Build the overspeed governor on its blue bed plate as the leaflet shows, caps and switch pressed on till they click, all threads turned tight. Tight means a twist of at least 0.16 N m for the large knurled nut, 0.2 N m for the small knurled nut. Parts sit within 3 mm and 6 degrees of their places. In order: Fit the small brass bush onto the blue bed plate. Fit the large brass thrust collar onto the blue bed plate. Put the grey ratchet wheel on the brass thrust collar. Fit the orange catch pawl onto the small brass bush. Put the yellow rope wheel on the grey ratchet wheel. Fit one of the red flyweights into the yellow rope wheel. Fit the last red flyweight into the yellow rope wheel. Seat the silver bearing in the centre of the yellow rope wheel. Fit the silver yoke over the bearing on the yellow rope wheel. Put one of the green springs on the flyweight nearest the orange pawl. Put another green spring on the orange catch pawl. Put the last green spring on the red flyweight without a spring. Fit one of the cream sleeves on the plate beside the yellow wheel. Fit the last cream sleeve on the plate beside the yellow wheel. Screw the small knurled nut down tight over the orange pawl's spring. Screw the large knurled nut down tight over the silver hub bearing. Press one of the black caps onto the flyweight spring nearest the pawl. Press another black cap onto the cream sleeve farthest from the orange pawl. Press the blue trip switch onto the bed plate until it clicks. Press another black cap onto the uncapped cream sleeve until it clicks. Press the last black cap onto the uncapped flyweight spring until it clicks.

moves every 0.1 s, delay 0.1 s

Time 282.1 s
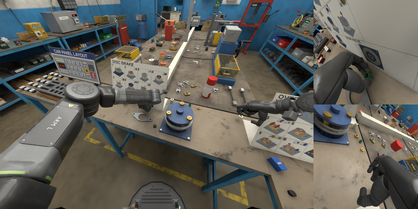C546 R611608330500600499449500586026t516518606i516576608m506543574r490540566l478539559e638552235 L481639373500600500566500425013t516466624i523438625m506438625r490460564l479461558e437561312 E500545

R467471506500504500500t499488515i499511516 L497487497500501500500i499505499r500500497l501500497
R448478511500506500500t500490513 L492483494500502500500r500500497l500500498
R433489514500508500500t501495507i500505505 L485483490500503500500t500491498m499505498r500500497l500500498
R428495516501509500500t500497503 L479485485500504500500r500499497l500500498
R428498516501510500500t501498501 L473487479500505500500t500490497l500499498e465482493
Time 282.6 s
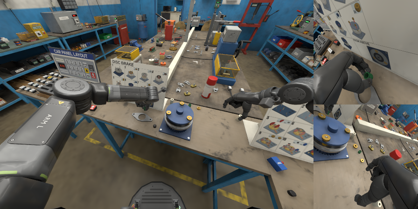C546 R589598335500600499457500590049t516503624i515591625m506543574r490540566l478539559e637556243 L477633370500600500564501423013t516466624i523439625m506439625r490460559l479460554e431557312 E500545

R429499515500511500500 L468487476500507500500m500505498r500499498l500499498
R428499514500512500500t499499500 L463486472500509500500
R427499515500513500500e465520569 L458486469499511500500t500489497i499506498m500506498r500499499l500499499
R427498515501513500500e456515569 L454485466499513500500t501488496m500507497l500499499
R428498515501513500500e448512566 L450484463500515500500i499507498r499499499
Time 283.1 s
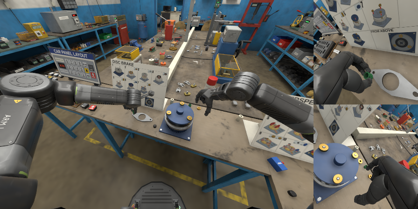C546 R553599342500600499476500597051t515501625i515592625m506543574r490540566l478539559e626568274 L460626357500600501552501414012t515466624i523439625m506439625r490459557l478459552e409549304 E500545

R428499515500513500500e440510562 L448483461500516500500r499499499
R428499515500513500500e434506556 L447482460499516500500t500488496r500499499
R428499515501513500500e428502549 L447482460499516500500
R429499514501513499500e424499541 L448483460500516500500
R430499514501512499500e423496532 L449484461500514500500e454517416
